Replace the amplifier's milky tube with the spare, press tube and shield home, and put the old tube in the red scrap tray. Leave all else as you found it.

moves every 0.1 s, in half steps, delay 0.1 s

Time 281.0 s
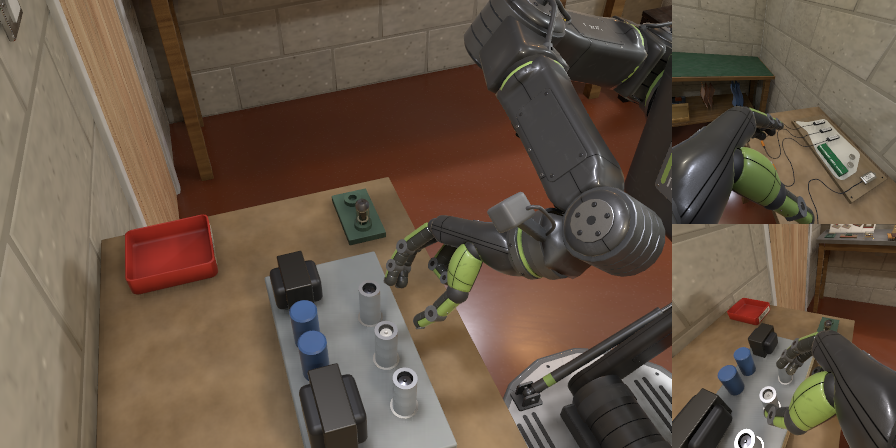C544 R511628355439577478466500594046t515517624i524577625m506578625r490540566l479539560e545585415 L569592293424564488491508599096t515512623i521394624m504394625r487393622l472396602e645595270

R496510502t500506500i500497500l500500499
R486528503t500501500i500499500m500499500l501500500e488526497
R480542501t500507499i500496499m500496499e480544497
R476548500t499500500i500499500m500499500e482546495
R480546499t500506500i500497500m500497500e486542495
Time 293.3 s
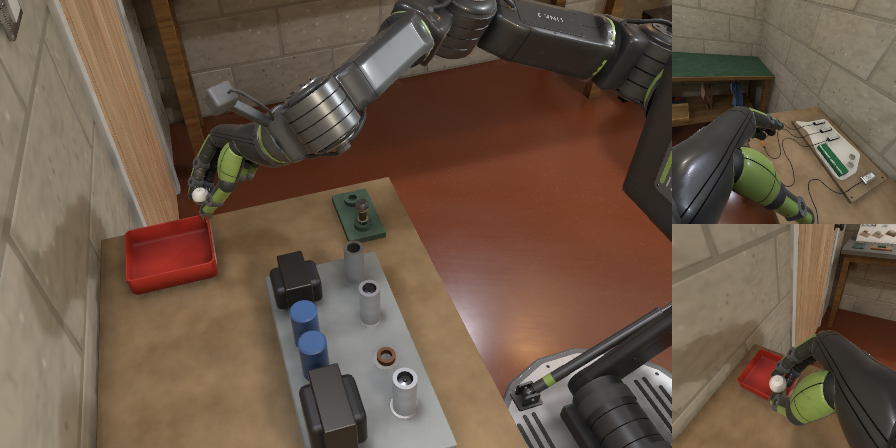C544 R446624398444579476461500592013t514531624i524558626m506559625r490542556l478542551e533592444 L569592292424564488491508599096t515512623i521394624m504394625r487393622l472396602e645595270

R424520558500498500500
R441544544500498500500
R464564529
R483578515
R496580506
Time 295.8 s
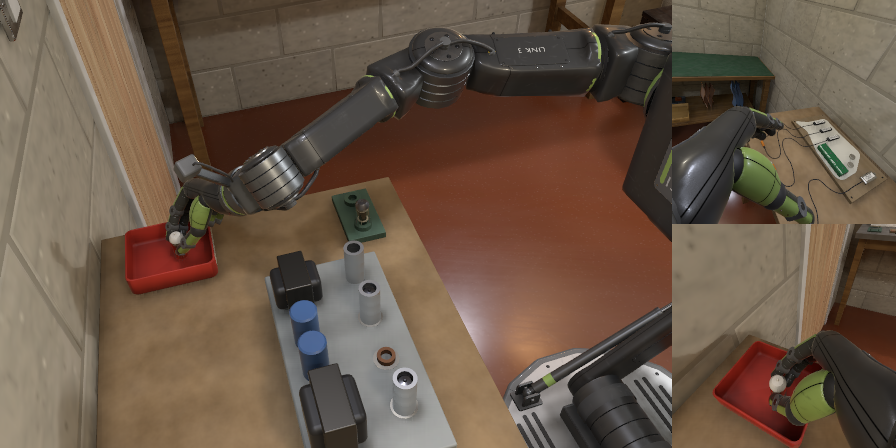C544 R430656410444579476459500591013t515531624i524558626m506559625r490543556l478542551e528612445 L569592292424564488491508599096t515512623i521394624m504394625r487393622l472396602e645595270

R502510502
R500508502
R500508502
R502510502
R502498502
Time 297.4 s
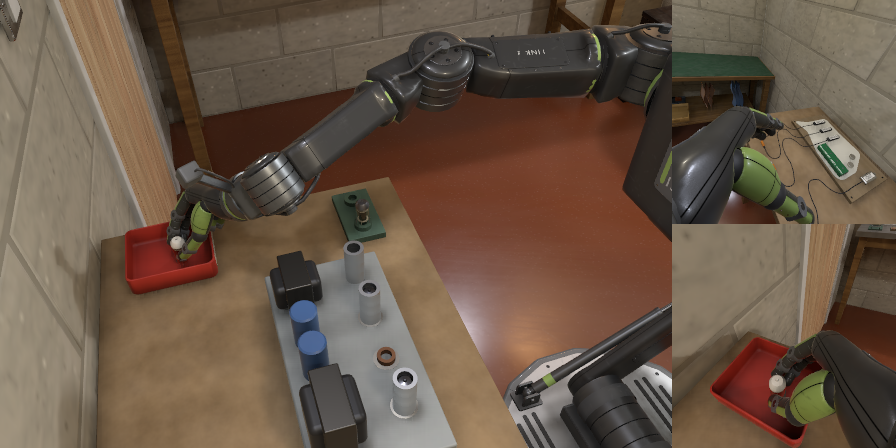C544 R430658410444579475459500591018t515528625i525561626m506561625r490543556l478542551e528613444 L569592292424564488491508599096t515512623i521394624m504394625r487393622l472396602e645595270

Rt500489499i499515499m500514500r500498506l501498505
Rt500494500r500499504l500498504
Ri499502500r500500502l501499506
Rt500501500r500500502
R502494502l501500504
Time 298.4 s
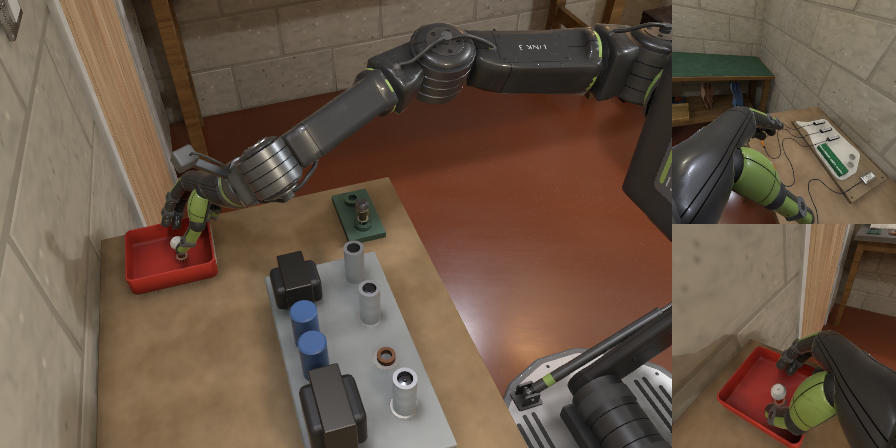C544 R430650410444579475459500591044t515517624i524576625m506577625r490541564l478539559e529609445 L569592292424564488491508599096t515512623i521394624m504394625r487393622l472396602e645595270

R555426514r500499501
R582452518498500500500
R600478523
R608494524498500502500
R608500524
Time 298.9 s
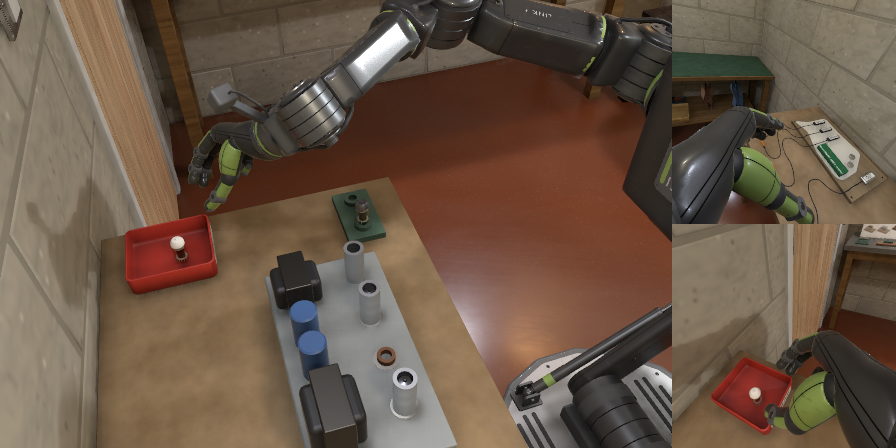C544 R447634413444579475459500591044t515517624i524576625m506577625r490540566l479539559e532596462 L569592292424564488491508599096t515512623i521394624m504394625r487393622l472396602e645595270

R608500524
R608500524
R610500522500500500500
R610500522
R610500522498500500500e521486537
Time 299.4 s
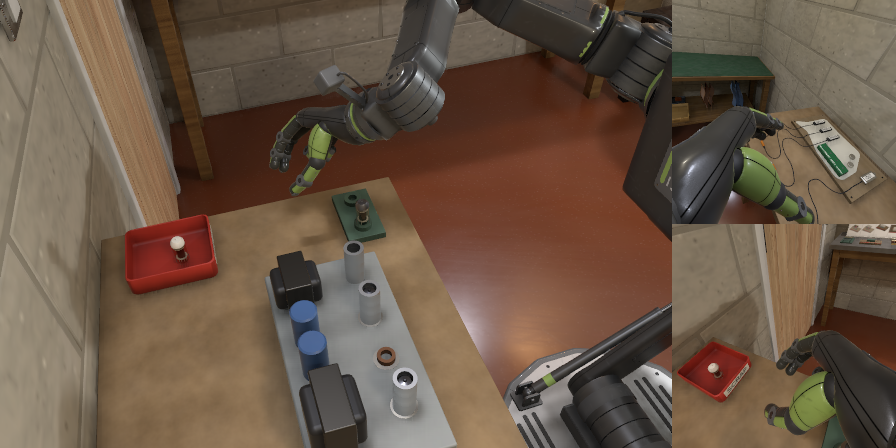C544 R476634418442577474459500591044t515517624i524576625m506577625r490540566l479539559e538592479 L569592292424564488491508599096t515512623i521394624m504394625r487393622l472396602e645595270

R608502522e524472528
R602512521500500500500e527458514
R590524520e520464505
R555534512e506488496
R522536504
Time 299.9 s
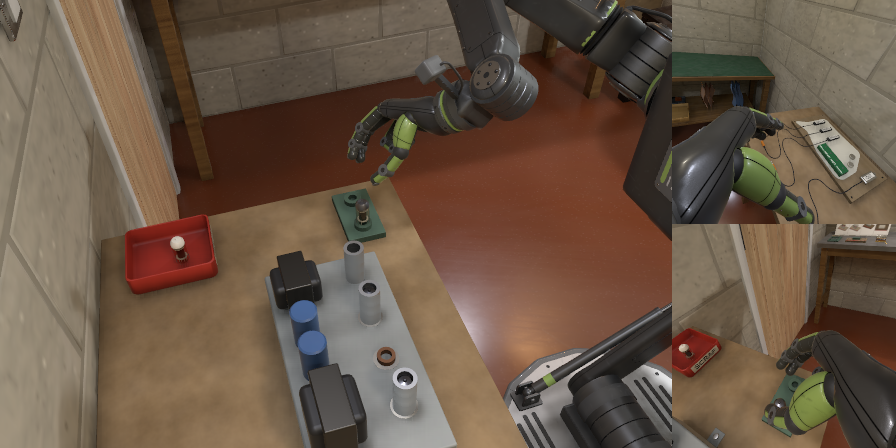C544 R504636423441576474459500591044t515517624i524576625m506577625r490540566l479539559e544585485 L570592293424564488491508599096t515512623i521394624m504394625r487393622l472396602e645595270

R506526502
hold
hold
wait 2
R500500500
R498500500
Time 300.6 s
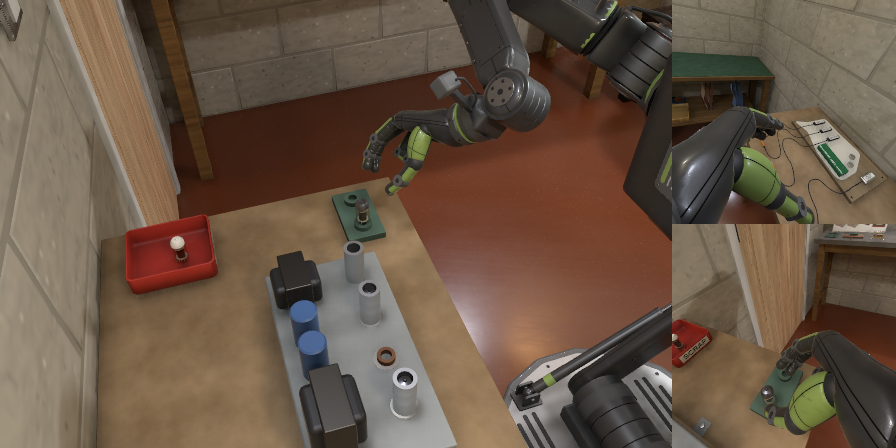C544 R507642423442577474459500591044t515517624i524576625m506577625r490540566l479539559e543586484 L569592293424564488491508599096t515512623i521394624m504394625r487393622l472396602e645595270

R498500500
hold
hold
R498502502t500501500i500499500m500499500
R492514501t500505500i500495500m500495500
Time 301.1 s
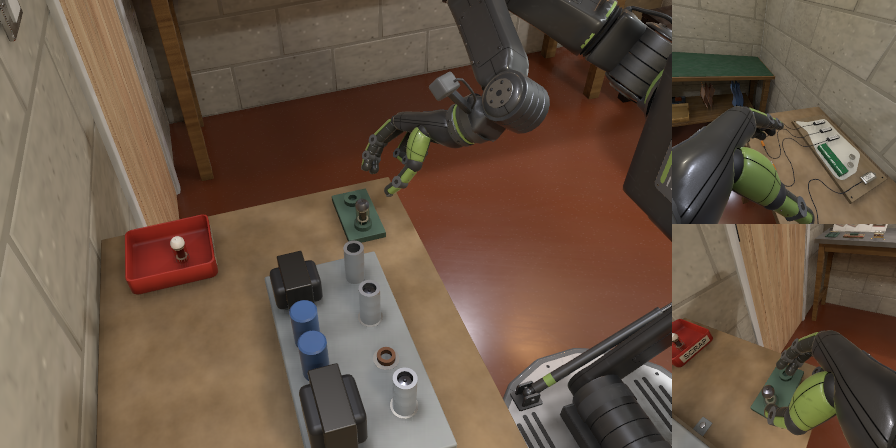C544 R506642423442577474459500591044t515517624i524576625m506577625r490540566l479539559e543586484 L569592293424564488491508599096t515512623i521394624m504394625r487393622l472396602e645595270

R484528499
R478540500t500504500i500496500m500495500
R476546500m500499500
R482540499498502502500t501509498i500495499m500495498r500501498l500500499
R488534499t500503500i500498500m500498500r499500500l501500500
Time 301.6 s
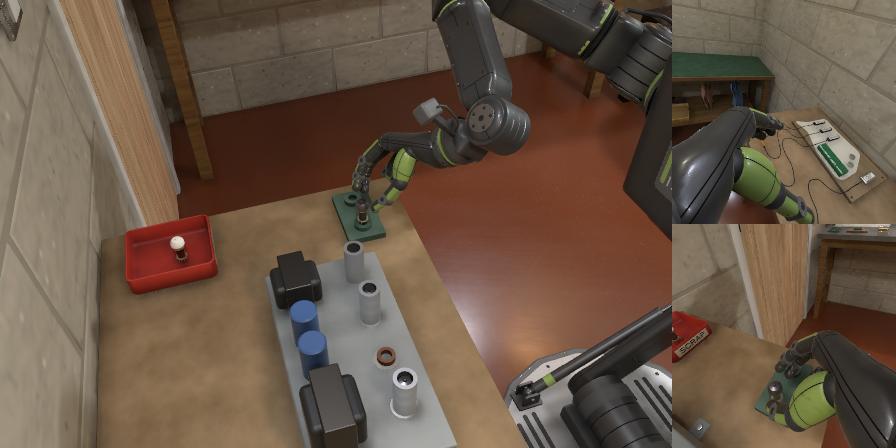C544 R501651423442577474459500591034t515522624i523571625m506571625r490540566l479539559e540591482 L569592293424564488491508599096t515512623i521394624m504394625r487393622l472396602e645595270

R492528499500500500500t501509498i500495499m500495499r500500498l501500498
R496524500t499496501i500502500m500502501r500500501l500500501
R500514500
hold
Rr500500501
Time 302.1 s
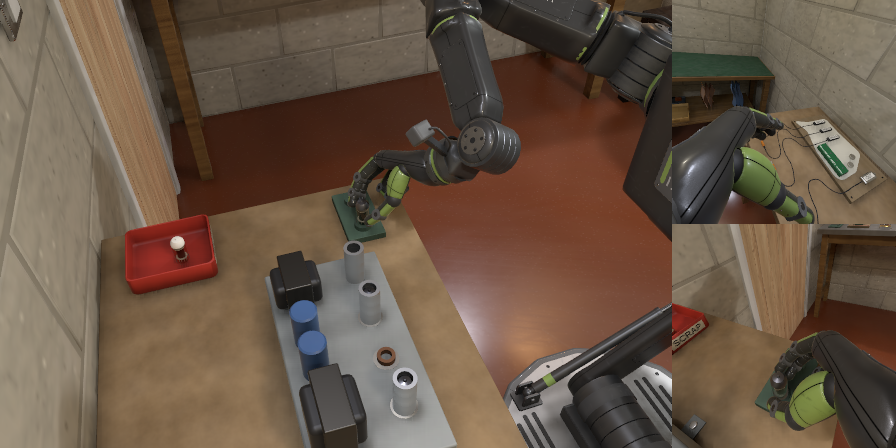C544 R500658422441577474460500591030t515524624i524569625m506570625r490540565l478539560e537595480 L569592292424564488491508599096t515512623i521394624m504394625r487393622l472396602e645595270

hold
Rt500505500i500497500m500495500
R500498502
Rt500505500i500497500m500495500
Rt500504500i500497500m500495500
Rt500504500i500497500m500495500
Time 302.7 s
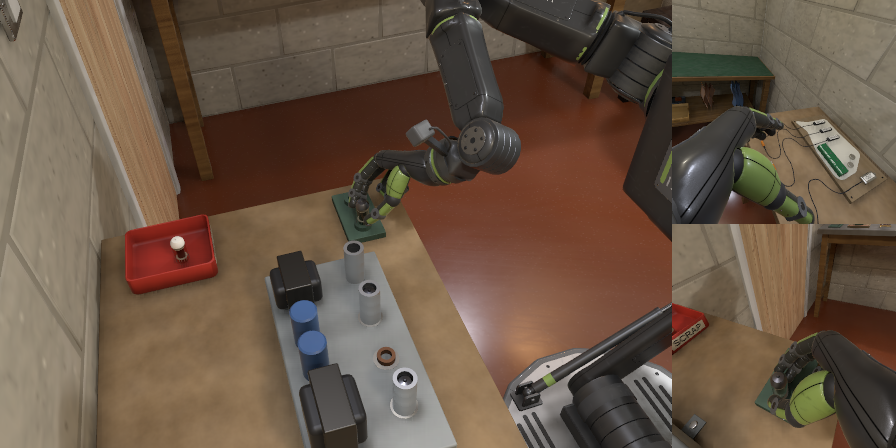C544 R500658422441577474460500591023t515528624i524567625m506565625r490540566l478539560e537595480 L569592292424564488491508599096t515512623i521394624m504394625r487393622l472396602e645595270

Rt500504500i500497500m500495500
Rt500499500i500497501m500500499
Ri500497501
R500498502i500495500
R500488502i500493500
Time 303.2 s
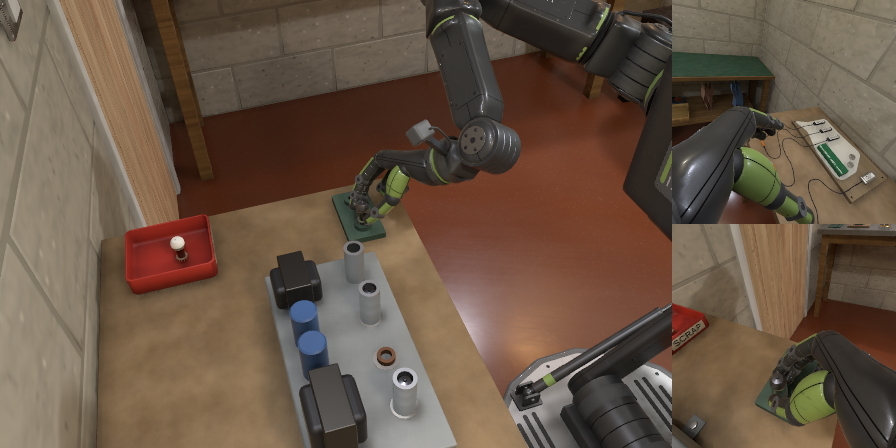C544 R500658422441577474460500591019t515529624i524562626m506563625r490540566l478539560e537595480 L569592293424564488491508599096t515512623i521394624m504394625r487393622l472396602e645595270

R500476502i500493500m500501501
R502466502t501507499i500498499m500499500
R502454502t502514496i499497497m500496498r500500497l501500498
R500432500t502520494i498494496m499493497e519466511
R500414498i498491496r500500497l501500497e525454508
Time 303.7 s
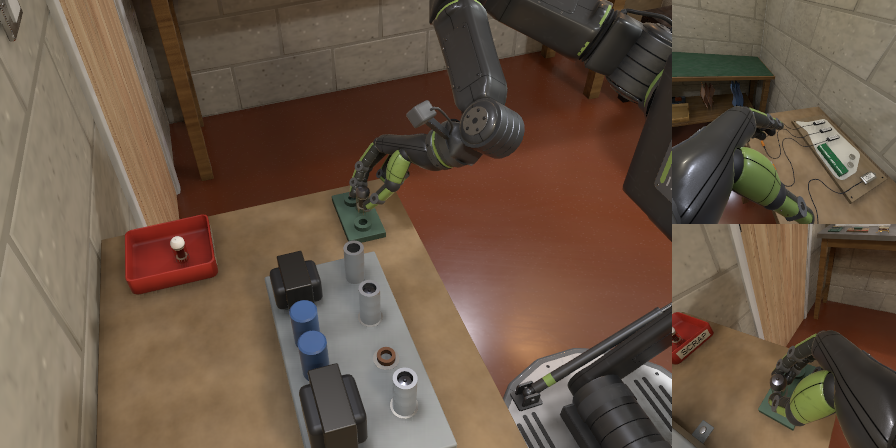C544 R500649422441577474459500591015t515531624i524560625m506562624r490540565l479539559e539591482 L569592293424564488491508599096t515512623i521394624m504394625r487393622l472396602e645595270

R501408482i498489496m500493497r500500497
R503416460t502511497i499491498m500495499r500500497l501500498
R507442429500502500500t502512497r500500497l500500498e505444425
R507472407502504498500r500500497l500500498e500446396
R509488397t502513496i498492497m500495498l500500498e503452381
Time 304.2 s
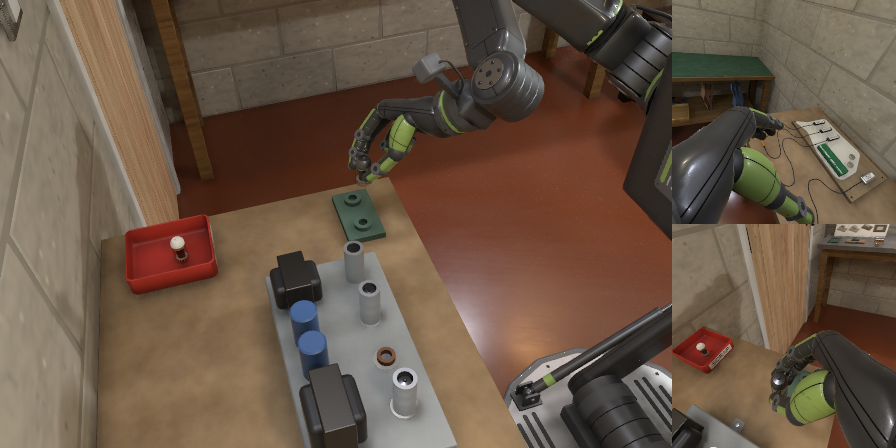C544 R501629411441577475460500592014t515531624i524559626m506561625r490540560l479540555e543578475 L569592293424564488491508599096t515512623i521394624m504394625r487393622l472396602e645595270

R509496397500502500500t502516495i498491496m500494497r500501497l500501498e504470385
R509498399500504500500t503518494i497490496m500493497l500501498e502490390
R509500401t503519494l500501498
R509498401500502498500r499501499
R509498399500502498500l500501499
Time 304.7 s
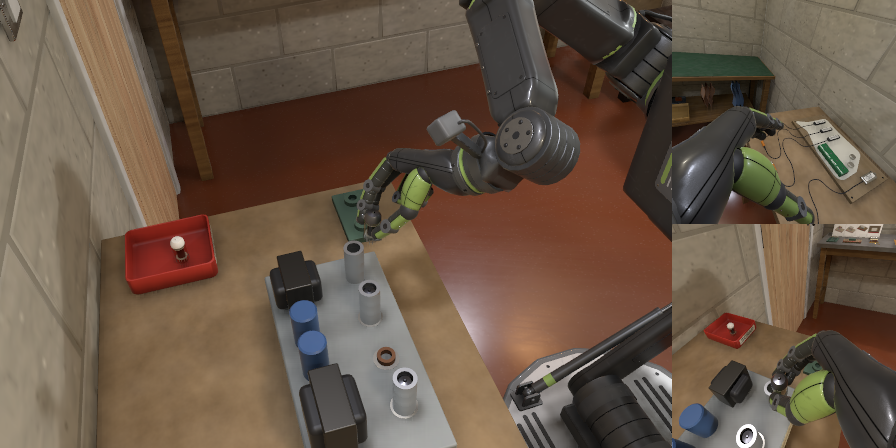C544 R502629383442578477463500593014t515532624i523560625m506561624r490541557l478541552e543573444 L569592292424564488491508599096t515512623i521394624m504394625r487393622l472396602e645595270

R509498397e509530399
R511500401500502500500i499489496r500502499l500501499e501552408
R508516417e496568420
R506534439498502500500e495570438
R504546468e489564463
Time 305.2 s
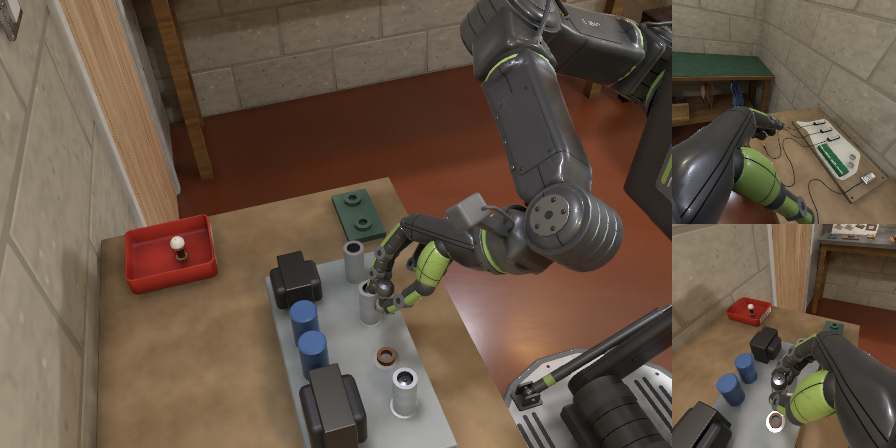C544 R504631357442579479466499594014t515532624i524559625m506561625r490543556l478542551e544583418 L569592292424564488491508599096t515512623i521394624m504394625r487393622l472396602e645595270

R501550492e483554485
R500542502t502515495i498491496m499494497e486538495
R500528504t502512496i498492497m500496498
R502514502
hold
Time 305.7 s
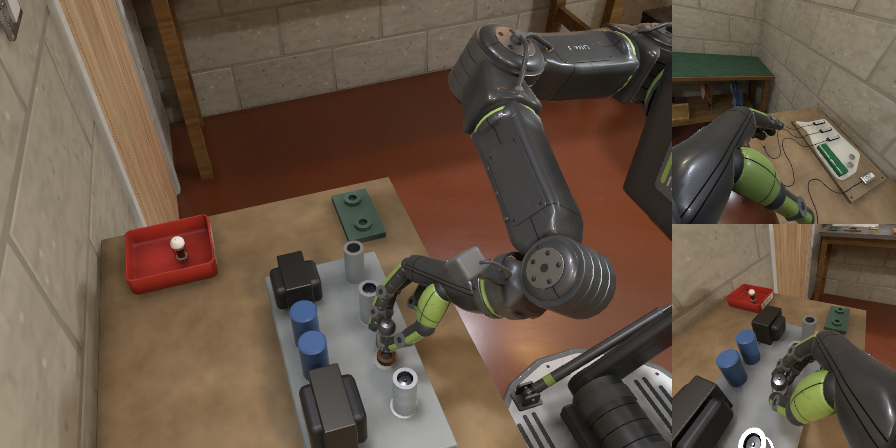C544 R504642354442579479466500594014t515531624i524559625m506561624r490543556l478542551e541596414 L569592292424564488491508599096t515512623i521394624m504394625r487393622l472396602e645595270

hold
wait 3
R502498504
R502496506
hold
hold
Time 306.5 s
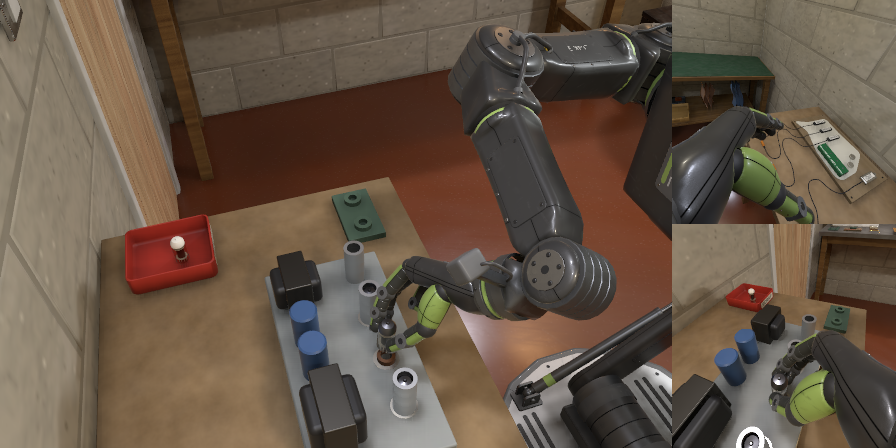C544 R504642354442579479466500594014t515531624i524560625m507561624r490543556l478542551e541596414 L569592292424564488491508599096t515512623i521394624m504394625r487393622l472396602e645595270

hold
R502500502
R502506500
R502510500e498518494
R502508500e496520498
R500506502500500498500e496518498
R500504502e498512498
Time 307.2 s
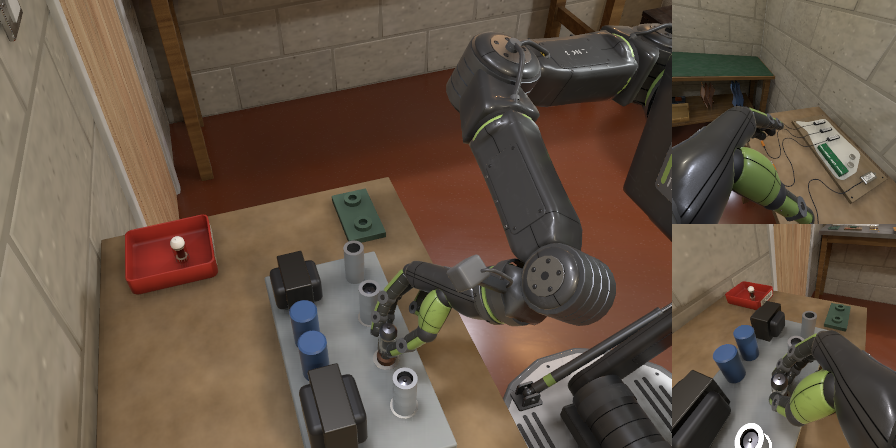C544 R505644354442579479466500594014t515531624i524560625m507561624r490543556l478542551e540599414 L569592292424564488491508599096t515512623i521394624m504394625r487393622l472396602e645595270

R500504502500500500500e500508496
R502502502e500506496
R502504504
R502506504
R500508502
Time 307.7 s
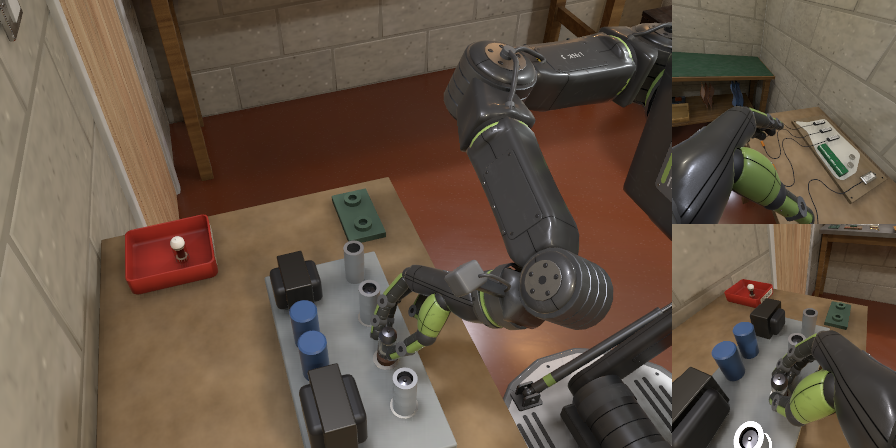C544 R505646354443579479466500594014t515531624i524560625m507561624r490543556l478542551e539601414 L569592292424564488491508599096t515512623i521394624m504394625r487393622l472396602e645595270

R502508502
R502508502
R500496502t501514496i498491497m499494498
Rt501515496i498490497
hold
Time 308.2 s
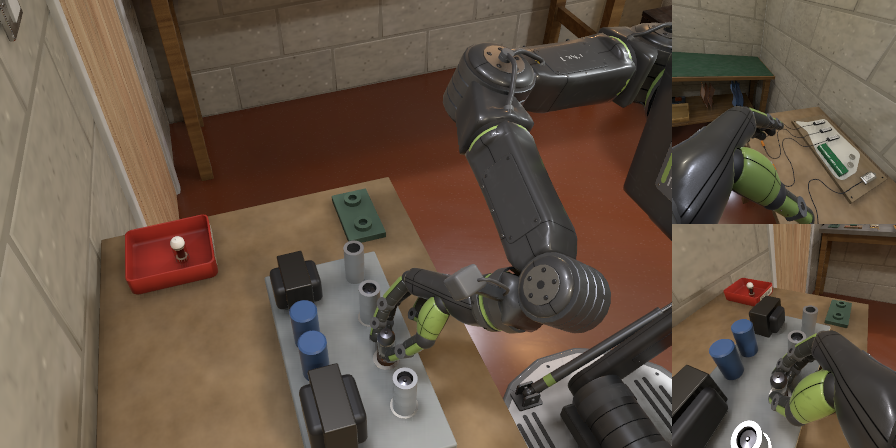C544 R504647354443579479466500594014t516532624i524560625m507561624r490543556l478542551e539602414 L569592292424564488491508599096t515512623i521394624m504394625r487393622l472396602e645595270

R502498502
R502498502i498489496
hold
Rt501512497i498490497
R502502502t501513496
R500504504
Rt501514495i498489496
Rt501517495i498488496m500493497
R500500502t501519493i498487495m500492496
R500496502t502520493
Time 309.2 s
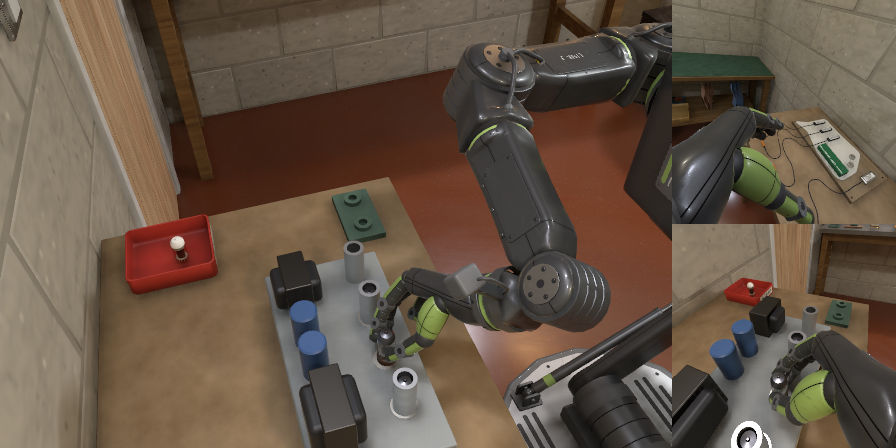C544 R504647354442579479466500594014t515532624i524560626m506561624r490543556l478542551e539602414 L569592292424564488491508599096t515512623i521394624m504394625r487393622l472396602e645595270

hold
Rt501517495i497489496m500493498
R502496502t501513496i498490496m500495498
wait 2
Rt501514496
Rt500507498i499495499m500497499
R500498502t500499500i500501500m500501500
Rt500498500i500502500m500502500
R502496504t500496500i500504500m500504500
R504482504500500502500t500488500i500513499m500512500r500498502l500499502
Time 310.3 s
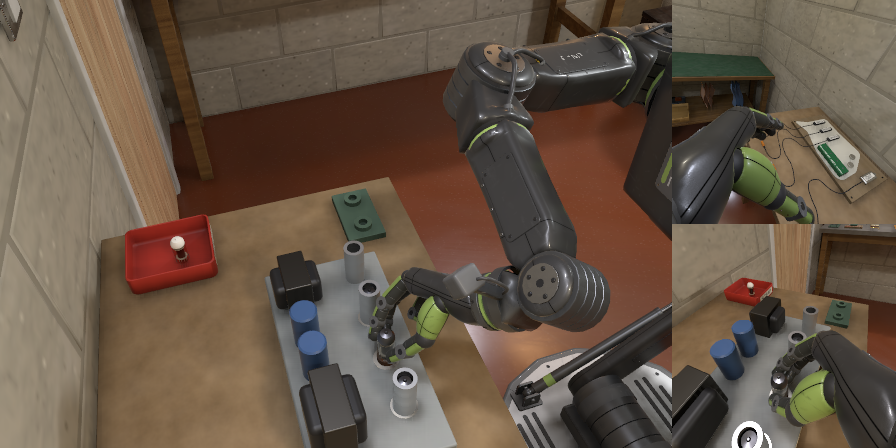C544 R504647354443579479466500594018t515530624i524562626m507563625r490543556l478542551e539601414 L569592292424564488491508599096t515512623i521394624m504394625r487393622l472396602e645595270

R508466505t500486500i499516499m500514500r500499504l500499503
R515446509498500504500t500490500i499511500m500510501r500497504l501498506
R515432517498500504500r500499506l501499503
R507438540498500504500r500500504e501450536
R497454564r500500504l500500502e492448559
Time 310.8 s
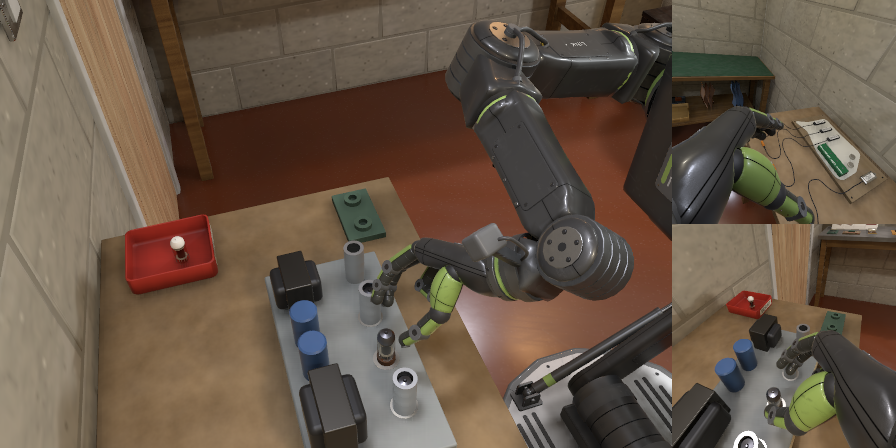C544 R507635356440577478466500594046t515516624i524577625m507577625r490540562l478540556e540595416 L569592292424564488491508599096t515512623i521394624m504394625r487393622l472396602e645595270

R486476585e493444573
R481490596r500500502e500440582
R481498594l500500501e508442580
R482498584r500500501l500500501e513448569
R487498565e516460551
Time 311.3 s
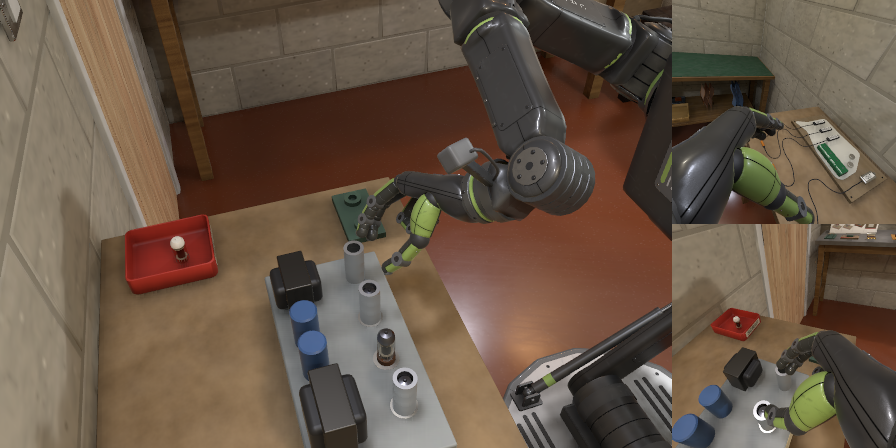C544 R503630379440577478465500594046t515516624i524577626m507577626r490541565l478540558e540580436 L569592293424564488491508599096t515512623i521394624m504394625r487393622l472396602e645595270

R491498547e511478535
R496498524l501499501
hold
hold
hold
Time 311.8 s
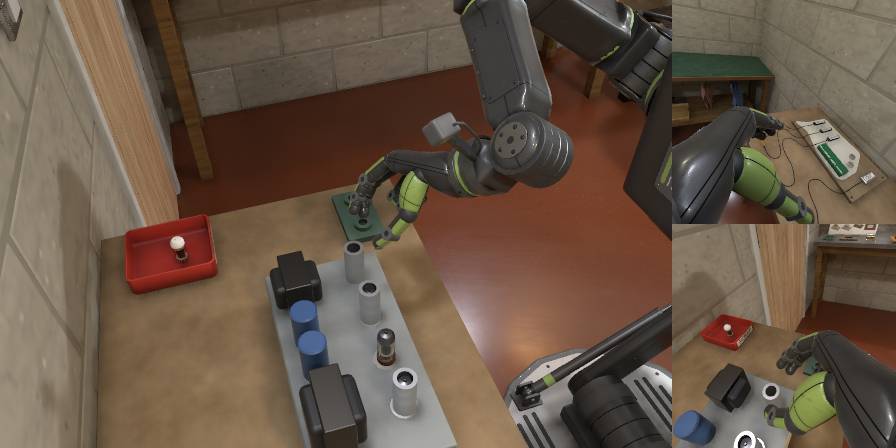C544 R501630387440577478466500594046t515516624i524577626m507577626r490540566l479539559e542574445 L569592292424564488491508599096t515512623i521394624m504394625r487393622l472396602e645595270

R490520503t500505500i500496500m500496500
R480540503t501506499i500497499m500497499
R478546504t500504500i500496500m500497500
R482542503t500506499i500496499m500496499r500500499
R490538501t500500501i500499500m500499500r499500500
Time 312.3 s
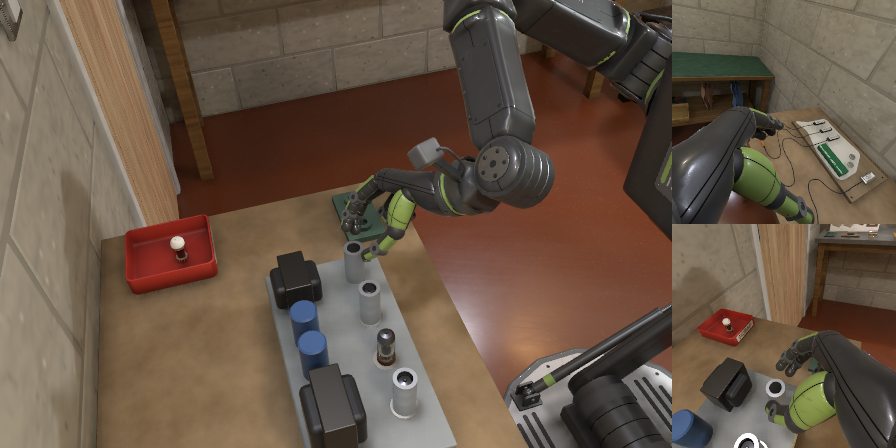C544 R497638387440577478466500594038t515521624i523573625m507574625r490540566l479539559e539578444 L569592292424564488491508599096t515512623i521394624m504394625r487393622l472396602e645595270

R496532500t500506499i500497499m500496499r500500499l500500499
R498516502t500498501i500501501m500501501r500500501l500500501
Rl500500501
hold
Rt500498500
